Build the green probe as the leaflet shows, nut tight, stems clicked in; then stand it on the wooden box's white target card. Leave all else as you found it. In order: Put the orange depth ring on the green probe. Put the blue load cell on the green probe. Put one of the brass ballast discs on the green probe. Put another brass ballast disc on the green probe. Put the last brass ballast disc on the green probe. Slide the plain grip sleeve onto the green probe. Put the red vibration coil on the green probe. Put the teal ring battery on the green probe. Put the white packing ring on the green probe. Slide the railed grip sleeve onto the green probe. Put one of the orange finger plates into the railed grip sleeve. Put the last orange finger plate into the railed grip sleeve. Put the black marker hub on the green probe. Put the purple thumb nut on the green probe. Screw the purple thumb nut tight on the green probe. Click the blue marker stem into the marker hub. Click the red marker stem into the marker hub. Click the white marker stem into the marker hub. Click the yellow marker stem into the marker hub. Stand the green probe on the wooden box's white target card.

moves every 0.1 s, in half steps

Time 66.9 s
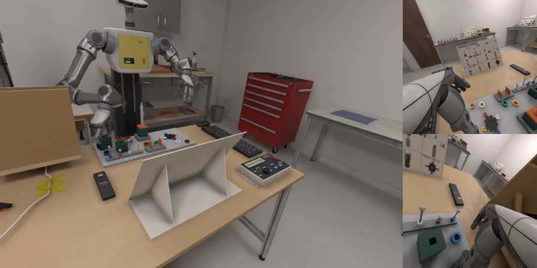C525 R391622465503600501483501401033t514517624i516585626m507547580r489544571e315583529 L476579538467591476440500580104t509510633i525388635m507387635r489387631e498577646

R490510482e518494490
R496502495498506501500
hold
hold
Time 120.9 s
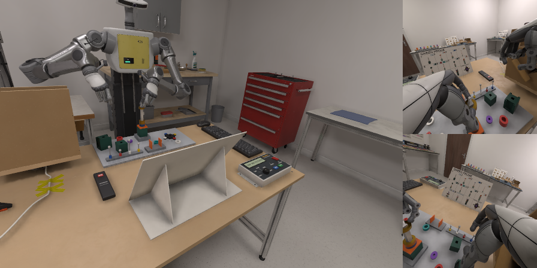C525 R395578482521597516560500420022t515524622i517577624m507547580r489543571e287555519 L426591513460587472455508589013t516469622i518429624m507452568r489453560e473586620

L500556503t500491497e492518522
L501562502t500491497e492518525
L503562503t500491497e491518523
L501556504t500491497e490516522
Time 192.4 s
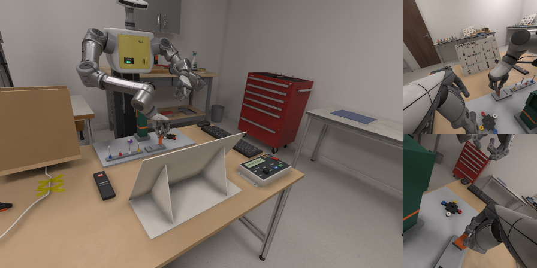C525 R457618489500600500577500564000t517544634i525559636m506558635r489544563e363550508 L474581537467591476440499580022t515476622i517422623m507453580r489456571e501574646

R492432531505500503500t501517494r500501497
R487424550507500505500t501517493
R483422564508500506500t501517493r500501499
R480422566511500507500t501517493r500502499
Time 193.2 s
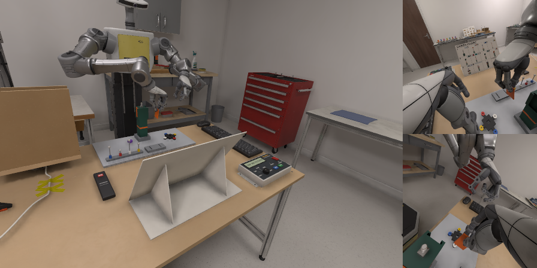C525 R447588510493599510577499564000t517543634i525559636m506558635r489547560e349539500 L474581537467591476440499580022t515476622i517422623m507453580r489456571e501574646

R448430531511500507500t500517494
R445432525511500507500t500517494
R444436521511498507500t500517494
R452454517508498506500t500517494
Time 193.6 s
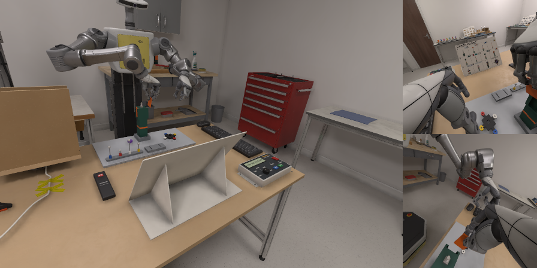C525 R436574515489598516576498565000t517544634i525559636m506558635r489547560e339533498 L473581537467591476440499580022t515476622i517422623m507453580r489456571e501574646

R466482513507500505500t500517494
R481502508t500517494
R491504505t500517493i498491496
Rt500517493
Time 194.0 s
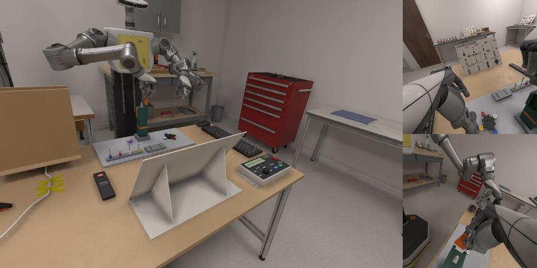C525 R433574516487598518577498564000t517544634i525559635m506558635r489547560e335532497 L473581537467591476440499580022t515476622i517422623m507453580r489456571e501574646

Rt500517493
Rt500517494
R497502500503502497500t500516494
R493508495508506494500t500516494
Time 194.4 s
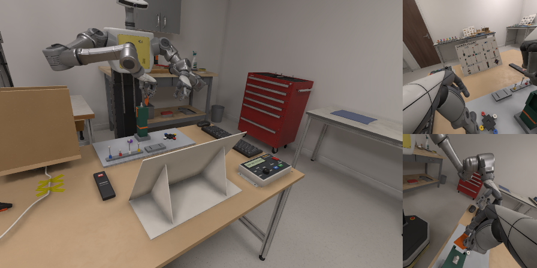C525 R433575516488597520577496563000t517543634i525559635m506558635r489547560e335533497 L473581537467591476440499580022t515476622i517422623m507453580r489456571e501574646

R492512494508508494500t500517494
R493510495t500517494
R497508500t500517494
R497504500t499517494
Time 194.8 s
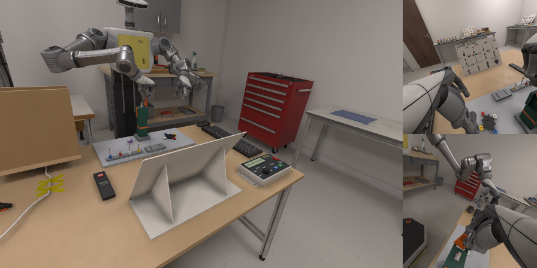C525 R432577515491597523579493561000t517544634i525559635m506558635r489547560e332535498 L473581537467591476440499580022t515476622i517422623m507453580r489456571e501574646

R496502498t499517494
R495500497499500498500t499517494
R499498496t499517494
R502498496t499517494
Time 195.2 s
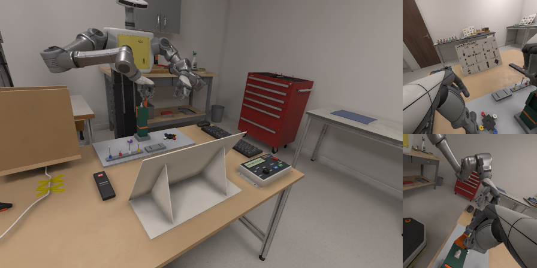C525 R432577514492597522579493561000t517544635i525559635m506558635r489547560e332535498 L473581537467591476440499580022t515476622i517422623m507453580r489456571e501574646

R505498496t499517493
R505498496t499517493
R502498499496500495500t499517493
R497500505491500492500t499517494
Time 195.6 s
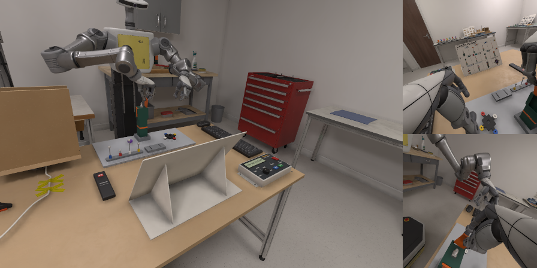C525 R433577513494598521579492561000t517544634i525559635m506558635r489547560e332535498 L474581537467591476440499580022t515476622i517422623m507453580r489456571e501574646

R491500511487500490500t499517494
R490500513483500489500t499517494
R492502512484500487500t499517494
R492506512485500489500t499517494
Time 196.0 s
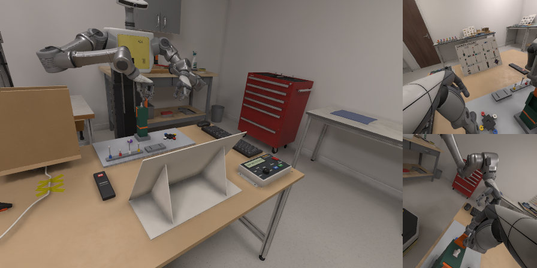C525 R431578515501600510578493562000t517544635i525559635m506558635r489547560e327536499 L473581537467591476440499580022t515476622i517422623m507453580r489456571e501574646

R493506511488500492500t499517493
R496504508492500494500t498517493
R498504507496500495500t498517493
R498508504t498517494
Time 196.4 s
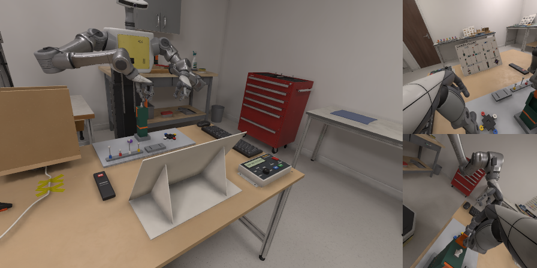C525 R431579516505600505578493562000t517544634i525559635m506558635r489547560e324537499 L473581537467591476440499580022t515476622i517422623m507453580r489456571e501574646

R500508503t498517494e504498499
Rt498517494e506494498
Rt498517493
Rt498517493
Rt498517493
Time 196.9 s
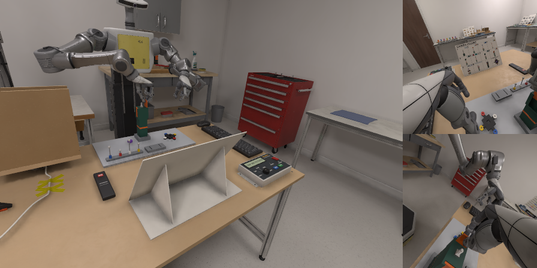C525 R431580516505600505578493562000t517544634i525559635m506558635r489547560e323536499 L473581537467591476440499580022t515476622i517422623m507453580r489456571e501574646

Rt499509497i499496498m500497498 L499508498499504498500t499504500i499496500
Rt500500501i500500501m500499500 L498524494499514498500t498507502i499493502
R500498503t500499500i500501500m500501500 L497542487500526500500i500493504
R501496504 L497556481500534500500t499504502i500495503
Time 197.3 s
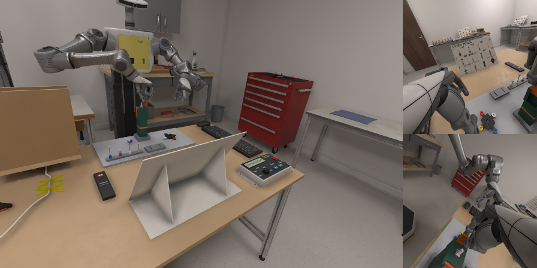C525 R431580516505600505578493562002t517542635i525560636m507559635r489547560e323536499 L473585536466592479448500585032t514482624i516416625m507453580r489456571e501574647

R502490506t500500499i500501499m500501499 L495564478498538501500t499503502
R504480505t500499500i500501500m500501500 L495566478498540501500
R503468503500502500500t499495500i500505500m500505500 L495564478498540501500
R498456501500506500500t499491499i500508500m500508500r500498505 L494564477500540500500
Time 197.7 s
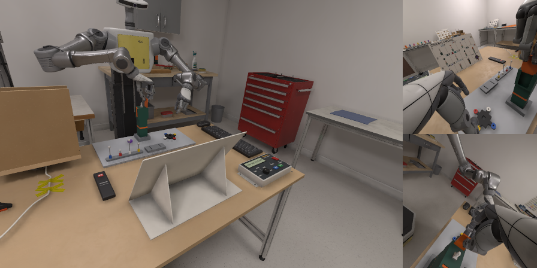C525 R432577516505600505578493562005t517540635i525562635m507561635r489547560e324535499 L472599531461591490473499596035t514485626i516414627m507453580r489456571e502572647

R489462493501514502500t499493499i500506500 L494564477499540498500
R480480483503524503500t499496500m500503500r500499506 L494566477497540500500
R472496476504534505500r500499506 L494566477498540501500
R468502472504538505500r500499505 L494564477498538501500
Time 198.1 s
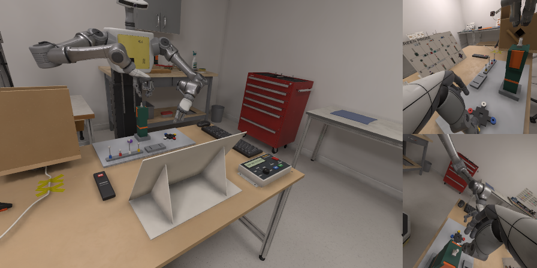C525 R428572513504600505587494549019t516533634i525568635m507568635r489545567e319532498 L471613527459591501502500600036t514485626i516414627m507453580r489456571e503569639

R468504472505538503500r500498504 L493554480500534500500
R468504472505538503500r500499502 L494544484499528498500
R468504475505538503500 L497528490499518498500
R470504473505538503500
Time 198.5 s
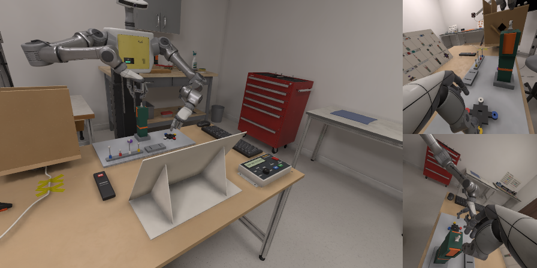C525 R422573507503600509597495523019t516533634i525568635m507567635r489543571e309531500 L470623523460591509522500598036t514485626i516414627m507453580r489456571e500568631

R470504473505538503500 L498500501500502500500
R470504473504538502500
R468504472504538502500
R468504475506536500500
